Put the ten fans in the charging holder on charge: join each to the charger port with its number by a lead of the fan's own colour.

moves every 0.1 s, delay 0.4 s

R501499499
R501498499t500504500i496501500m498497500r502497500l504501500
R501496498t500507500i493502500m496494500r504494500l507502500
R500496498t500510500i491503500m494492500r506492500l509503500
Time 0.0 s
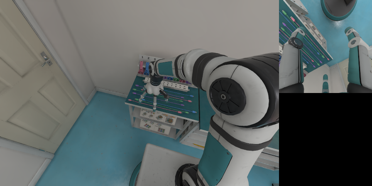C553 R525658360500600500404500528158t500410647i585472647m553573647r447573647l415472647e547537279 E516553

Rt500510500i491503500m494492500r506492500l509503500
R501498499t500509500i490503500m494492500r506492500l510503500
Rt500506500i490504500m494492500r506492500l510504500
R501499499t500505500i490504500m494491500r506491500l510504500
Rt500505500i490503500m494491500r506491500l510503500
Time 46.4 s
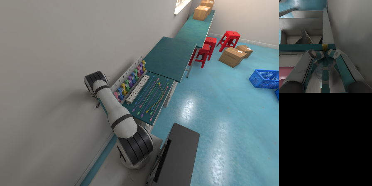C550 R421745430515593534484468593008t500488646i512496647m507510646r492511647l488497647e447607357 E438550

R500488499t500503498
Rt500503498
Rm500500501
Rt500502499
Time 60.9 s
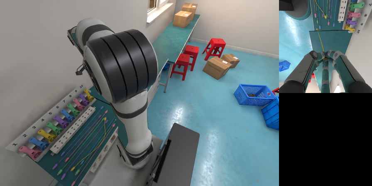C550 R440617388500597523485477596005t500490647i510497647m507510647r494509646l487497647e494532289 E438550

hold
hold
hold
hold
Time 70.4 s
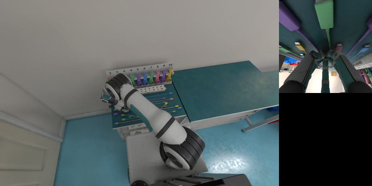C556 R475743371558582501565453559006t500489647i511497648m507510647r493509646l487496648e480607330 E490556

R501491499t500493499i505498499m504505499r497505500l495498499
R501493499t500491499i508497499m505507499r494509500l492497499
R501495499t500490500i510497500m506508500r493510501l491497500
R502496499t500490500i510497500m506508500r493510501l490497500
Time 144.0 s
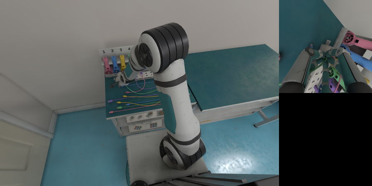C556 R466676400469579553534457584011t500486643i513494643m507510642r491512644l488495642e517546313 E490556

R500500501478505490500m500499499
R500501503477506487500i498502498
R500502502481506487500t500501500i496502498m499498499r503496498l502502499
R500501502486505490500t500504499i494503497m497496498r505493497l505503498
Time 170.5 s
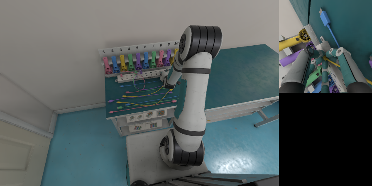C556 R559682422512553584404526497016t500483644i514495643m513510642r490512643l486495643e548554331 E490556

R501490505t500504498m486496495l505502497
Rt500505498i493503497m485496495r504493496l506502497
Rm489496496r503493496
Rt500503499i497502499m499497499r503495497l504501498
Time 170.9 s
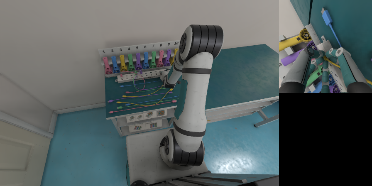C556 R559680422512554584404526497016t500484644i513496643m516509643r491512643l488496643e548553330 E490556

Rt500502499i500501500m502499500r502496498l503501498
hold
Ri499500499m498499499l502501499
Ri498500499
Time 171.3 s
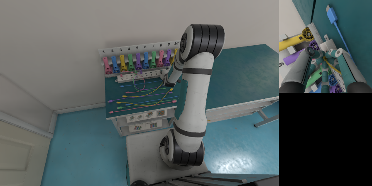C556 R559678423512553584404526498011t500485644i511496643m507509642r490511643l488496643e548552328 E490556

hold
R502497497494499500500
R503493494486497500500
R503491492480495500500t500503498r502495497l503502498
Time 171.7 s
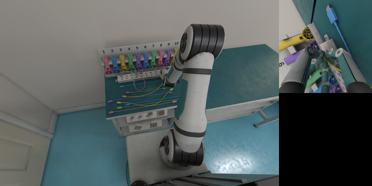C556 R559678423512553584404526498013t500484644i513496643m509510643r490511643l488496643e548552328 E490556

R503491491477494500500t500504498i496501498m497497498r503494496l505503497
R504492492478495499500t500506497i494501497m496495497r505492495l507503496
R506494495483497498500
R503497498489498500500
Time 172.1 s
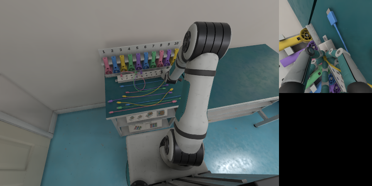C556 R559677421510564576404525491013t500484644i513496643m508510643r490511644l488496643e548549325 E490556

R499499499493498501500t500504498i497501499m498498499r503494497l504502498
R498499499494497501500t500502499i499500500m500500499r501496498l502502499
R500499499494497501500
R501498499493498500500m499499499
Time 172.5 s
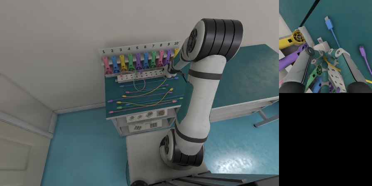C556 R561675418507583556405523478011t500485644i512496643m507509642r490511643l488496643e549545318 E490556

R501499499493498500500t500503498i499500499r502495497
R501499499494498500500
R502499499494498500500
R501498500490497500500
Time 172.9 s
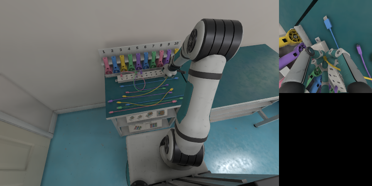C556 R560675418504588548406519473013t500484644i512496643m508510642r490511644l488496643e549545319 E490556

R501500501480494500500
R501502503474492500500t500504498i495501497m496497498r505496497l505501497
R501502503476492500500t500503499i495501498m497497499l505501498
R500501502482493501500t500504499i494502498m496496498r505495497l506502497
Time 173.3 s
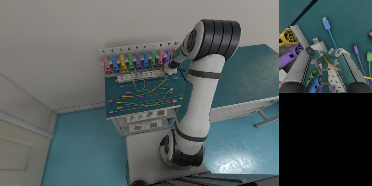C556 R560675417503592538407516468012t500484644i513496643m508510643r490511644l488496643e550546320 E490556

R499499505491496501500i496501498m497497498r504496497l504501498
R498499508497498500500i496501498r504496498
R498499509m497497498l505501498
R498500508
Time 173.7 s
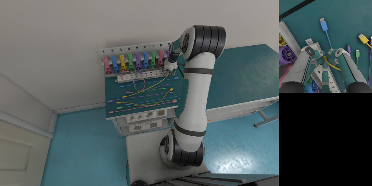C556 R560676417500600505411503454012t500484644i512496643m508509643r491512644l488496643e550554330 E490556

R499499506r504495497
R500499504t500504498i496501498
R500499502l505502497
hold
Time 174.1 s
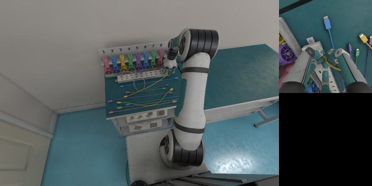C556 R560676421500600499413500451011t500485645i512496643m507509643r491512644l488496644e550559335 E490556

R501498498t500505498i495502498m497496498r504493496l507502496
R501497496t500507497i493502497m496495497r505492495l508502495
Rt500508496i492503496m495493496r506491494l510503494
Rt500505498i496502498m497497498r504494497l506502497
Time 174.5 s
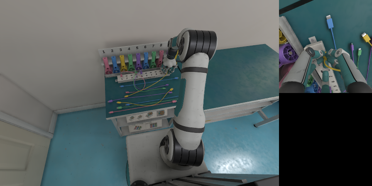C556 R559676422500600499413500451011t500485645i511496643m507509643r492512644l488496644e550560336 E490556

hold
hold
R501485498t500507496i493502496m496494496r506492494l509503495
R500469498t500512493i487504492m492489492r510486490l515505490
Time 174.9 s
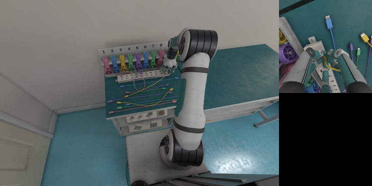C556 R560676422500600500413500452010t500485645i510496643m506509643r492512644l489496644e550559335 E490556

R499454498i486505491m491488491r510486489l516505490
R494447497t500512493
R479451496t500513492i485505490m491488490r510485488l517505488
R461462496499501500500t500515491i483506488m489485488r512483486l519506486
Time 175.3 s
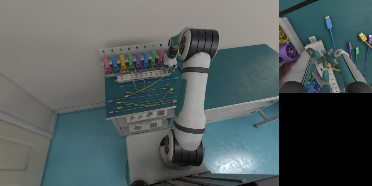C556 R560672421500600500413500452010t500485645i511497643m507509643r492512645l489497644e550559334 E490556

R449476496t500517490i480506486m488483486r513481484l522507484
R444487496499500500500t500518489i479507485m487483485r514480483l523507483
R442493496t500515491i482506488m489485488r512482486l520506486
R441496496499499500500t500511493i487504491m492489491r509486490l515504490
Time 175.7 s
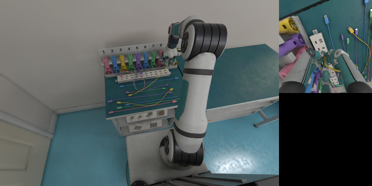C556 R553651420500600500412500452009t500486645i510497643m506508643r493511644l489497644e548551327 E490556

R441497495
R442498496
R442500496501500501500
R443506496
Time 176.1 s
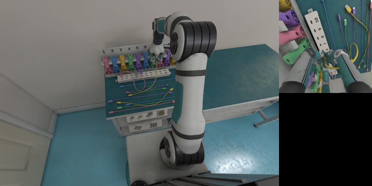C556 R528646419501600499412500452009t500486645i509497643m506508643r493511644l489497644e539549324 E490556

R449518498501501501500
R459532500t500514492i484505489m490487490r511484488l518506488
R476545501501500501500t500516490i482506487m489485487r513482485l520506485
R491552503t500518489i479507485m487482485r514479483l523507483
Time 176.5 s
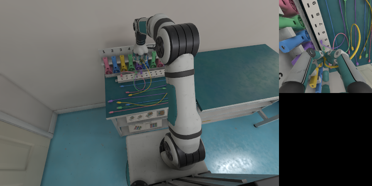C556 R502646418501600499413500451009t500486645i510497643m506508643r493511644l489497644e529551325 E490556

R500544502
R502530500
R502514499
Rt500513492i486505490m491488490r510485489l517505489
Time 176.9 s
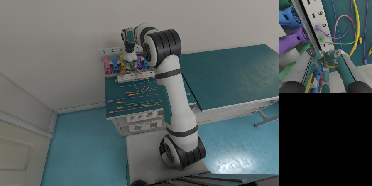C556 R486662418501600500412500452008t500486645i509497643m506508643r493511644l489497644e521558330 E490556

Rt500512493i487505491m492489491l516505490
hold
Rr510485489
hold
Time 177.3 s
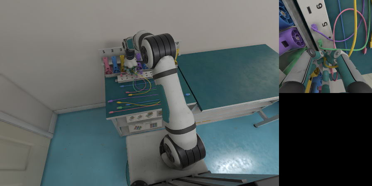C556 R486674418500600500412500452008t500486645i509497643m506508643r493511644l489497644e519563334 E490556

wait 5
R502500499
R502503499
R501505499
R501506499
R501506499t500513492i485505490m491487490r511484488l518505488
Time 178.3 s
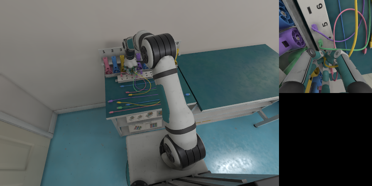C556 R486674419500600500412500452009t500486645i509497643m506508643r493511645l489497644e519563334 E490556

R501507499t500515491i482506488m489485488r512482486l520506486
R501507499t500517489i480507485m488483485r514480483l523507483
R501507499t500518488i479507484m487482484r514479482l524507482
R501508499
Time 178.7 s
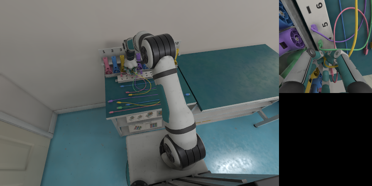C556 R486675419500600500412500452009t500486645i509497643m506508643r493511645l489497644e519564335 E490556

R501507499
R501507499
R501508499
hold
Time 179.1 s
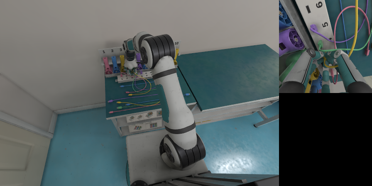C556 R486677419500600500412500452008t500486645i509497643m506508643r493511644l489497644e518564336 E490556

R501508499
R501509499
hold
hold
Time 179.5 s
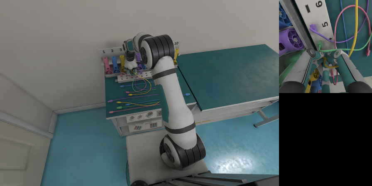C556 R486677419500600500412500452008t500487645i509497643m506508643r493511644l489497644e518565336 E490556

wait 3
R502504499
R502501499i479507484r514478482l524507482
R501500499t500512492i486505489m491488489r510484488l517505488
Rt500500499i500500499m500500499r501497498l502500498
R501499499t500492502i511497503m506509503r494506502l491496502
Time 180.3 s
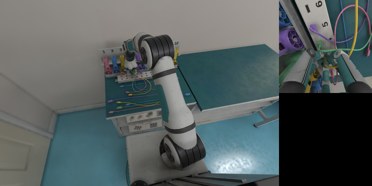C556 R486677419500600501412500452008t500487645i509497643m506508643r493511644l489497644e518565336 E490556

Rt500491502i513496504m507511504r493507502l489496503
R502497499t500491502m507510504r493507502l488496503
R502493499t500498500i504499501m503504501r497503501l495499501
R501484499t500497500i504499500m502503500r498503500l496499500
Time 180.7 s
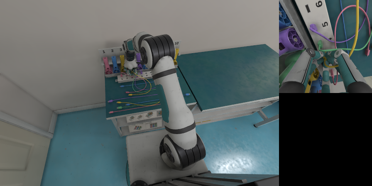C556 R486677419500600500412500452011t500485645i511497643m507509643r493512645l488497644e518564335 E490556

R501476499t500495500i506498500m503505500r497504500l495498500
R501469498
R502464496
R502457495
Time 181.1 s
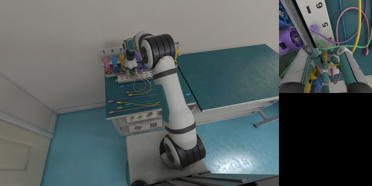C556 R487675418500600500412500452030t500477647i521493646m513518646r486519647l478493647e519564335 E490556

R502453494
R502458493
R502469493
R502484495
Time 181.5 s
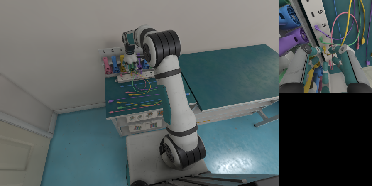C556 R487661418500600500412500452040t500472647i527491646m516523647r483522647l473491647e520558330 E490556

R502494498
hold
hold
hold
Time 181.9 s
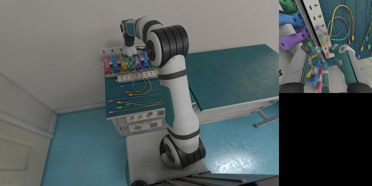C556 R487645415500600501412500452040t500472647i527491646m516523647r483523647l473491647e522552324 E490556

hold
R514500499500508500500
R530500500499517500500
R544500501499525500500
R553500501498530499500
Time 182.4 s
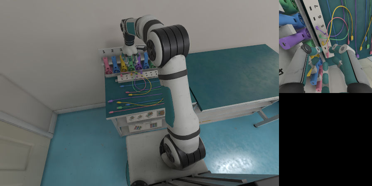C556 R487644415500600500412500452040t500472647i527491646m516523647r483523647l473491647e523551324 E490556

R558501500498533499500
R558501500499534499500
R558500500500534499500
R558501500500534499500
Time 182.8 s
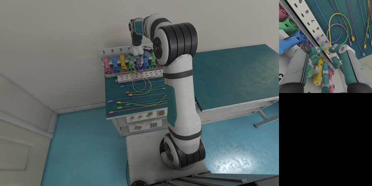C556 R502645415500600499402500480040t500472647i527491646m516523647r483523647l473491647e527550323 E490556

R557501500500534499500
R557501500500534499500
R558501501500534498500
R558502501500534498500
